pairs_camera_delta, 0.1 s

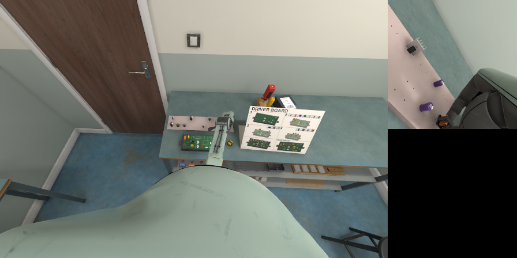R 249 -26 1069, 42 47 77, 8 -87 49, 3, tips 19 39 148, 21 70 150, 8 52 77, -13 50 69. Base. Camera 936, 0 -54 -84

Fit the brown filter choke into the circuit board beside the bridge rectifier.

position x=-35 y=+1 z=-21 rotation rx=-0.1 ry=+0.0 rz=+0.0 grip=-3 thumb thumb_x=+1 thumb_y=+8 thumb_z=-2 index index_x=+1 index_y=-7 index_z=-2 middle middle_x=+0 middle_y=+2 middle_z=-2 ring ring_x=+0 ring_y=+1 ring_z=-2 | base forward=+0 left=+0 turn_left=+0.0
